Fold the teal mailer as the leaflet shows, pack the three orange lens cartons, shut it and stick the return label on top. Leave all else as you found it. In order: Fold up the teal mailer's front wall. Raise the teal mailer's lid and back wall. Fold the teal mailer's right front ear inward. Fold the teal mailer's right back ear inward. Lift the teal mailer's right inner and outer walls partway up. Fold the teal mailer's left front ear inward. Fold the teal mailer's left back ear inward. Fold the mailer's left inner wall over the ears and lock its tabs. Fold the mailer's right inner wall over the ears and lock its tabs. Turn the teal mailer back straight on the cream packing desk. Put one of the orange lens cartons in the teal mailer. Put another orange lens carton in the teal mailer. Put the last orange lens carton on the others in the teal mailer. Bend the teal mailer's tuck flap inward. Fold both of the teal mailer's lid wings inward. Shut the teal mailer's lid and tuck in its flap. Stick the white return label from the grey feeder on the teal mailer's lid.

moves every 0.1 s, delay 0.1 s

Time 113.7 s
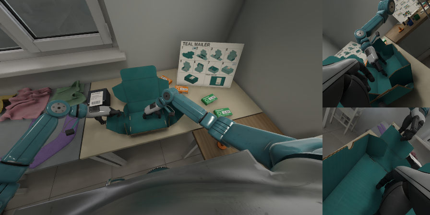C556 R487653330499600501400499492054t516498624i514590625m506544573e563601287 L438630315522597510411524462033t516486610i516420610m507457574e391591235 E487556

hold
L500501501
hold
R503513497t499504501i501502501m500500501 L497500502499500499500t499503504i499496505
R504504497t499500501i501506501 L489493503496501498500t500507511i500491514
R505494495499501497500t499494500i501512500m500500501 L479487505493502497500t500509513i500491513
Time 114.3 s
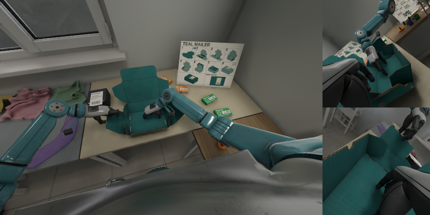C556 R487653330499600501400499492053t516499624i514590625m506543573e563601286 L437630315523597509411524462037t515489612i515417614m507457574e391590236 E487556

R505485492499505494500t500489499i501512499m500500501 L470484507489499495500t499505509
R505478490498510491500t500491499i500508498 L467486508487495494500t501502504
R505481488498513488500t500495499i500504499 L471493508487490493500t501501502
R505484488498513487500 L477501508487487493500
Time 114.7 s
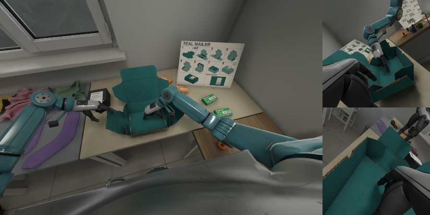C556 R490646326509600498400509502070t515489623i515604624m506543574e566601286 L425623317530595495414525455048t516496624i515410625m507457574e389585242 E487556

R504485488498513488500 L481506508488486494500t500501500
R504485489498514488500 L483506508489485495500t499500500
R505485489499515488500 L483507507489484495500
R504487489499515488500 L483507507489484495500
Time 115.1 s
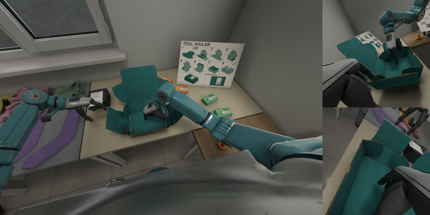C556 R493640321525596492406526521071t515487623i515604624m506543574e563601286 L418625320541590486428522434049t515497625i515410625m507457574e390584244 E487556

R503491488498516491500e496496506 L485507507490485494500
R501495490498517494500e501494507 L487506507490485494500
R501498491498518496500e502496505 L489506507490484495500
R500501490498518497500e499501498 L492506508490484495500
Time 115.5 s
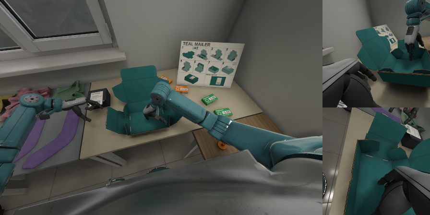C556 R494636316533593483417537542071t515487623i515604624m506543574e563599288 L412627323552584483447516417048t515496625i515410625m507457574e390584245 E487556

R500504490499518498500e499505494 L495506507491484495500
R499508491499517499500e500504494 L498505507492483495500
R500518494499512499500 L500505507492483495500
R500526497500506499500 L502504507492483494500
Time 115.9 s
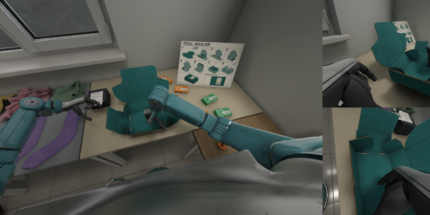C556 R494638312530592474431540560071t515487623i515604624m506543574e563601286 L411629326562577486469508405048t515496625i515410625m507457574e391586243 E487556

R500525498500502500500 L505504507492483494500
R500518500 L507504507493482495500
R501511501500497500500 L509503507493482495500
R501506502500494500500 L511503507493482495500
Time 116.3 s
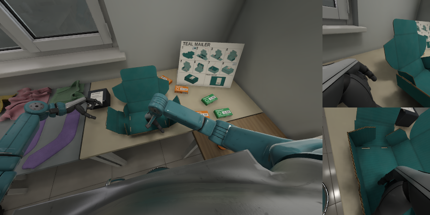C556 R494647312530591472433541562072t515486623i515604624m506543574e563603283 L413631330571571495494498400048t515496625i515410625m507457574e391588238 E487556

R503504504500489500500 L512504507493482495500e497502489
R505504506500484500500t498503501i501503499 L512504508493483494500
R505504507499482500500t497504501i502504499 L514504508493483494500
R506504507499482500500t496505502i502504499 L516505509491485493500
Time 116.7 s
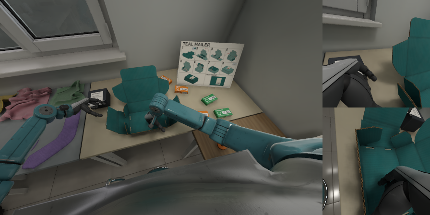C556 R495648314534592479423540550074t518484622i514603624m506543574e564601286 L418632333576565506519487403048t515496625i515410625m507457574e390589235 E487556

R506504505499485500500t495506502i502504499 L520507510489490491500
R505504504500489500500t494506502 L524510511487495489500
R503505503500494500500t494507502i502502499 L526513511486501489500
Rt493508502 L526512511487506488500
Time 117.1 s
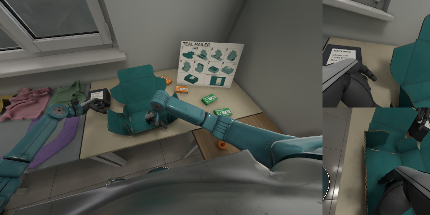C556 R496647316537592485416540536076t518484622i515607623m506543574e565599288 L427635337583555506527468409048t515496625i515410625m507457574e395591242 E487556

Rt493509503 L527513510488509488500
R503504501t493510502 L528512510488509489500
Rt493511503 L529509509491509493500t500500499
Ri499503499 L528505506495510496500
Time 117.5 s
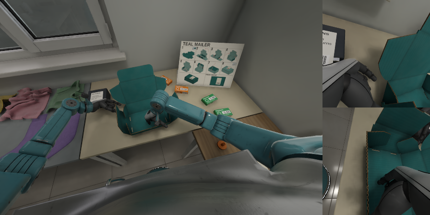C556 R496647316538591485416541535075t515483621i517604624m506543574e565599289 L439639340591540487510449414049t515497625i515410625m507457574e406590258 E487556

Rt496513504i499502499 L523501498498509499500
L517496491499508500500
Rt497511503 L511493485500506500500
Ri499501500 L507491482i500501501
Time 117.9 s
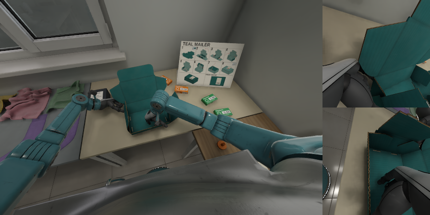C556 R496647316538591485416541535072t514487623i516605624m506543574e565599289 L448638338589537474498447416049t515496624i515409625m507457574e408590259 E487556

L505494485500496500500
Rt498509502i498501499 L505496492500489500500t501501501i500503501
Rt500504501i498502499 L507497496500484500500
Rt501501500i498503499 L508498497500482500500t500496501
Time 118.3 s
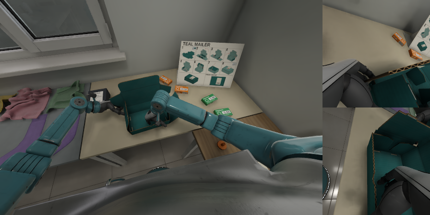C556 R496648316536592485415539535063t512496625i516604624m506543574e565599288 L450636333591538482506447415051t515497624i515407625m507457574e402594248 E487556

Rt502498500 L508498498500480499500t500492500i500508501m500500497e490506474
Rt502496499 L508499498500480499500i501508501
R502504501499500498500t502494499i498504498 L508501498500482499500t501494500m500500497
Rt502494499 L508503499500484500500t501495500i501508500m500500497
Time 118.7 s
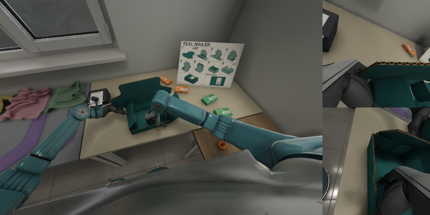C556 R496648316536592485415539535065t514494625i516603625m506543574e566599288 L453635333592538507528447420045t514492624i515408626m507457572e399597238 E487556

Rt501495499i498505498 L506510500500490500500t501495500i501509500m500500497
Ri499507497 L504516500500495499500t500494500i500510501m500500497
Ri499507497 L501520500t500494498i500509500m500500497
Ri499507497 L499522499t499497498i499504500m500500497
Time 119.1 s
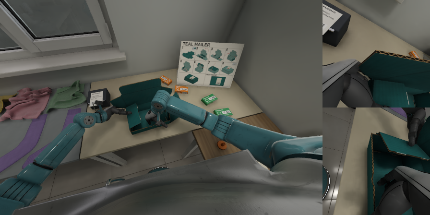C556 R496648316536592485415539534070t515488623i515603625m506543574e565599288 L454638334591537519538447424041t516491625i516413626m507457568e401599235 E487556

Ri499508497 L501520499t499499498i499500500
L504517499t497499499i498497500m500499499
Ri499509496 L505515500t496500500m500499501
L505514500t495501500i499499500m500500503
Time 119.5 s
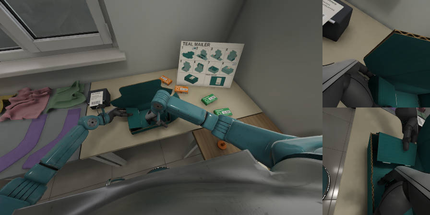C556 R496648316536592485415539534071t515488623i515604624m506543574e565599288 L455643334591536520538447424042t519492623i516413626m507456565e403600236 E487556

Li500499500m500500504
L503510499t493500500
Lt493499500m500500503
Lt493498500
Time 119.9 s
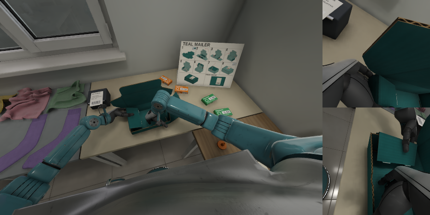C556 R496648316536592485415539534071t515488623i515605624m506543574e565599288 L456645334591537519537446425047t522496623i516411626m507456569e404601237 E487556

Ri500508497
Li500501500
Lt493497500m500500499
R502502502500499500500
R503500504501497503500i500507497
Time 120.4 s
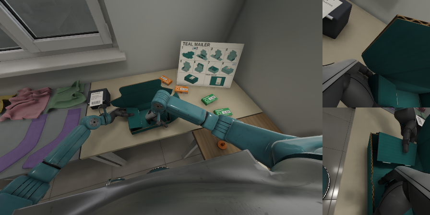C556 R496648316536592486414538534073t515488623i515608623m506543574e566599288 L456645334591537519537446425047t522496623i516411626m507456570e404601237 E487556

R505495507502495507500
R506490510503493511500i501498501 Li499500500
R505488510504492514500i501495502 Lm500500501
R501488507505492516500 Lt493498499
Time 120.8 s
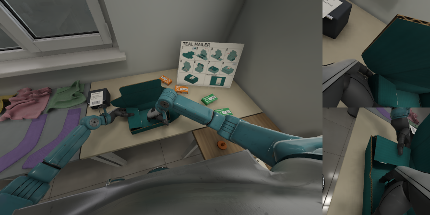C556 R498645319526596491408527528074t516487623i515610622m506543574e571599288 L456645334591537519537446425047t523496623i515411626m507456570e404601237 E487556

R496488502505493516500 Lt492497499i500501500
R491488499504495517500t499501500i500501500 Lt492496500i500502500m500500499
R486489497503496516500
R482491495503497514500 Lt492497500i500501500
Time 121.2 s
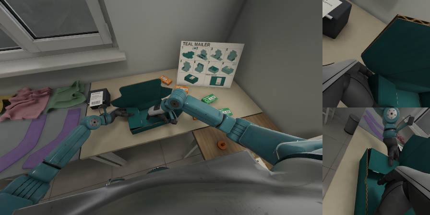C556 R494640319500600500402500520073t516486622i516605624m506543574e580600283 L456645334591537519537446425047t523496623i515411626m507456570e404601237 E487556

R478495493502498509500
R474501492500499501500t499503501 Lt492498499i501500500
R474509493499501495500t498504501 L501506498500498501500m500500501
R478515494498502492500 L501501498500495501500t492499500i500499500
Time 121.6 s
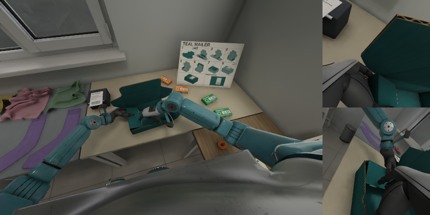C556 R485639316494600501402494519073t516486622i516606624m506543574e577602282 L456645334591537519538446425047t523495622i516411626m507456570e404601237 E487556

R483516494498502493500 L500496498501493501500m500500502
R484516493499501496500 L500492499502492501500t495500500
R483514493t499502500i500501500 L499492500501493500500t499498500i499504500
R483512494500499501500t499502500 L500495501t500502501i500502500m500500502
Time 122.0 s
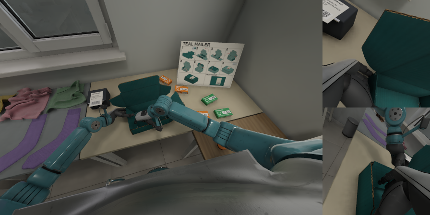C556 R478645314502600500402502521070t515488623i515604624m506543574e567603282 L456642333588538528545447429048t515494623i515408626m507456571e405602233 E487556

R483511495500498502500 Lt500503502m499500503
R484511495500498502500t499503500i502505498 L502499501501500500500i499502500
R484508494500497502500t498504501i503508498 Li499503500
R485508494t497505501i504509497 Li499504500m500501503
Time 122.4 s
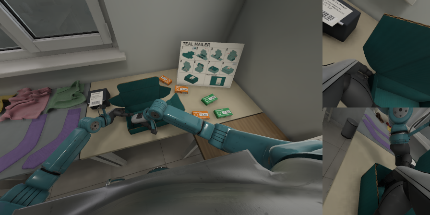C556 R471648312499600501402499521067t517489622i512599625m506543574e561604281 L454642334588538530547447429051t515497624i515407625m506455572e405602232 E487556

R487508495500497501500i506511497 Lm500502504
R490506497i506513496 Li500505500
Rt495503501i507514496 L509503500i500506500m501503504
Rt495502500i508516495 L509509500m501502503e504502503
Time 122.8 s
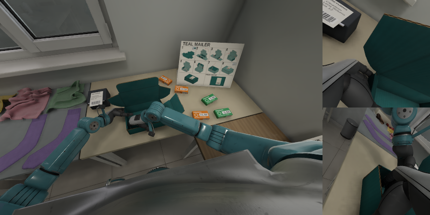C556 R469649311498600502402498521065t517491623i512599626m506543574e560605280 L453642334588538530547447429051t515497624i515408625m506455573e404602232 E487556

Rt495502500i509517495 L509515500i499506501m501502504
Ri509518494 L509519499
R495503499i510518494 L509517499m500501506
R497503499i510519493 L508513499t499499500i499504500
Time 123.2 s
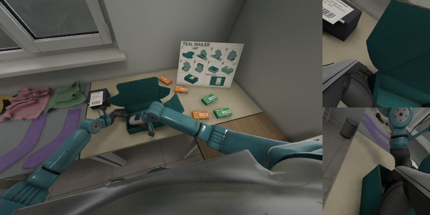C556 R469650312499600502402498521064t516492623i513600625m506543574e560605280 L453645335588537530547448429049t517498624i516410626m507458570e404602233 E487556

R498503500i511520492 Lm499501507
R499503500i511520492 Lt496496500m499501508
R499503500t495501500i511520492 Lt495495500i498502500m499500508
R499503500i511520491 Lt494494500m499499508
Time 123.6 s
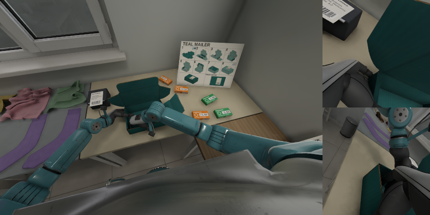C556 R470650312500600502402499522065t516493623i515602625m506543574e560605280 L454645335588538530547448429050t519500624i516411626m507460570e405602233 E487556

Ri510520491 Lm499498509
Ri510520491 Lt493494501i498502500
Lm500497509
Ri510520490 Lt492493501i498501500m500497510
Rt496500499 L509511498t492492500
Ri510521490 L509514498m500496511
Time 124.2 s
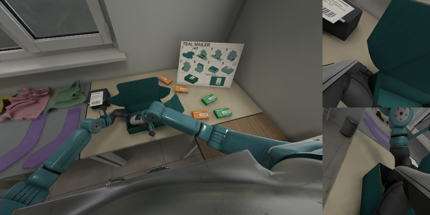C556 R471650312500600502402500522065t515493624i515604624m506543574e560605281 L453645335588538530547447429050t517499625i515410626m506459571e405602233 E487556

L509516499t492492500
Rt497500500 L509517498t491492500
L509518498i499502500m499495512
Ri510520490 Lt490491500
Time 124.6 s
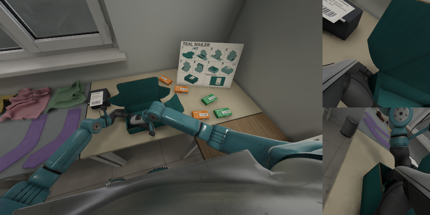C556 R471650312500600502402500522066t516493623i516605624m506543574e560605281 L453646335587538531548447429050t518499624i514410626m507459571e405602234 E487556

Lt489490500m499495512
L509517498t488489500i500502500m500494513
Rt498501500 L509517498t487488500
Rt499501500i509519490 Lt487487500
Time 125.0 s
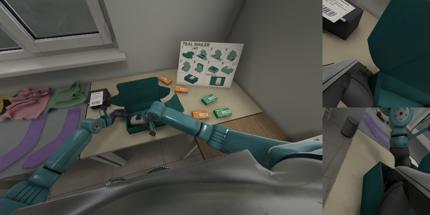C556 R471650313500600502402499521067t514493623i516606624m506543574e561605281 L453646335587538531548447430051t519500624i515410626m507457572e405602234 E487556

Lt486487500
Rt499500500 Lt485486499i499501499
Ri507518491 L509517498
Ri507517491 Lt484485500m499497511
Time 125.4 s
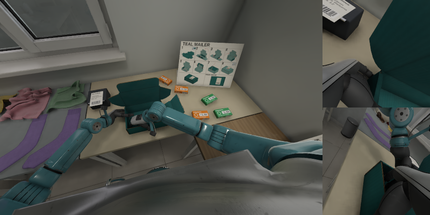C556 R471650312500600502402499521067t515493623i517607623m506543574e561605281 L453646335587539531548447430051t518499624i515410625m507456574e405602234 E487556

Rt499501500
Ri506516492 Lt484485499m499498511
Lt484483499
Ri505513494 Lt484483499i500501501m499498510
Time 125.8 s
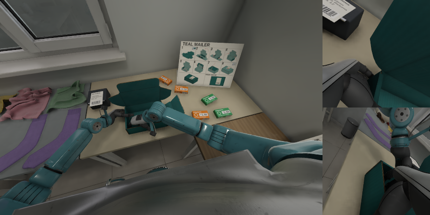C556 R471651312499600501402499521068t517493623i517608622m506543574e561605281 L453646335587539531548447431051t517499624i515410625m507456574e405602234 E487556

Ri504510496
Rt497501500i504508497 Lt483484499m499499510
Ri504505499 Lt483483499
Ri504502500 Lm499499509
Rt496501500i503501500 Lt483482499m499499509
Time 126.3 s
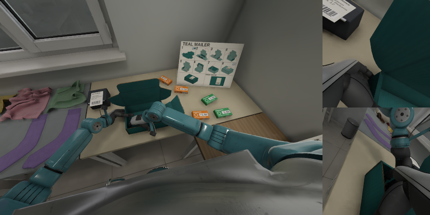C556 R471651312499600501402499520068t517492623i516607623m506543574e561605281 L453646335587539531549447431051t516499624i515410625m506456575e406602234 E487556

Ri503500500 Lt483481499i500500501m500500508
Ri502499501 Li500499500m500500508
Ri501497501 Lt483481499m500500507
Ri501496501 Lt483480498
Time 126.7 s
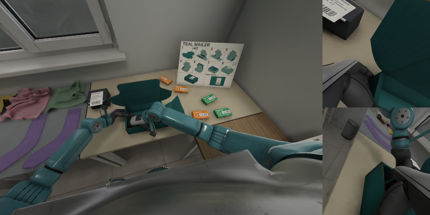C556 R470650312498600501402498519066t516492623i518603624m506543574e561605281 L453646336587539531549446431051t516499624i515410626m505456575e406602234 E487556

Ri499497501
Ri497503500 Lt483480498m500501506
Ri497505499 L509516496
Rt497502500
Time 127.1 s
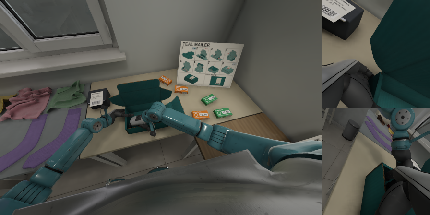C556 R470650311498600501402498519066t516492623i516603625m506543574e561605281 L453646336587539531549447431049t515497624i515409626m505457575e406603234 E487556

Ri499502499 L509517496m501501505
R499500504t498508503i500497501 Lt483484499i500497500
R503499505499503499500t499506502i500491501 L510518496t482491500i500491500
R508499506499506499500i500491501 Lt482495500i500487499m500502504
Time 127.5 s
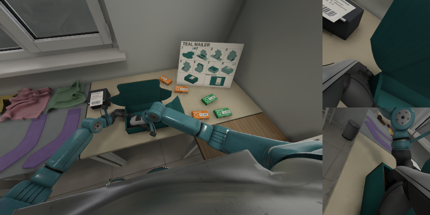C556 R470650311498600501402498519066t516492623i515602625m506543574e561605281 L453646336587539531549447431050t515498624i515409626m506457575e406603234 E487556

R511503507499507498500t499517502i500491502m500500499 L510518495t483496499i501489498
R514507507499506498500t499527500i500482502m500500497 L510517495t483493499
R514512506500504499500t499535497i501471501 L508511495i500498499
R511514506t498528496i501476499m500500497 L506503495t484490500
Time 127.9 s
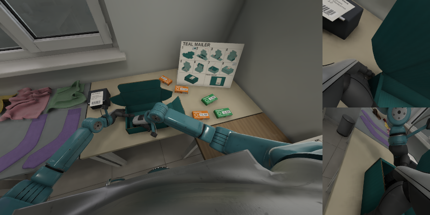C556 R475652312500600500404500529037t520511626i515583628m506544572e565606278 L454647336587539530548446431069t513510623i516395624m506458574e406602235 E487556

R507511506t497523496i502484497m500500497 L502494495t486490500
Rt496520496m500500497 L496487495t488492499m501502502
Rt495519496i501487497m500500497 L481488493503503499500t492496499m501502501
Rt495515497i501490497m500500497 L468494491502506500500t499501499m500502500
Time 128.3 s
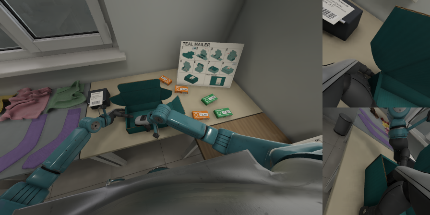C556 R476652313497600501404497529021t522521625i516572627m506544569e566606277 L452642333588538529547446430059t501500624i515394623m507458579e402600232 E487556

Rt495506496i500498498m500500497 L466499486502510502500t507509500m500499497
R504508501t496496496i500506500m500500497 L472503481503513505500t508509499m499499497
R505500500499500497500t497491497i500511501m500500497 L485503478505515509500t508507498m500498497
R505490500t497489498i500513501m500501498 L499500478506515511500t507504499m500499498
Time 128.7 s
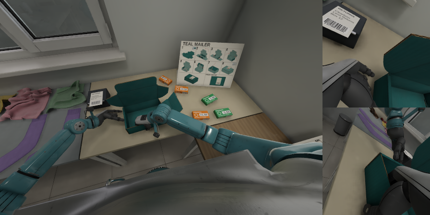C556 R476652313498600501404498529018t518524621i516572625m506544565e566606277 L441642326589542518539451422069t509510623i515394623m506458576e393594228 E487556

R503476501499501498500t498489502i499513500 L505500477506514512500t504501500
R503464501t499485504i499511499m500500508 L506500477506513513500
R503462500m500499508 L506498480506513512500
R502476500500500499500t500492502m500500506 L504498489503509507500
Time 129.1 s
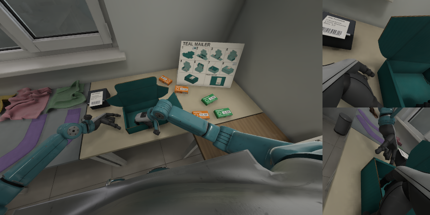C556 R478642313500600500405500530042t515508623i515588626m506544568e567604280 L442642316582557505530465411072t515512623i515394623m506457574e389590223 E487556

R501491501m500500505
hold
L500501500500500500500
hold
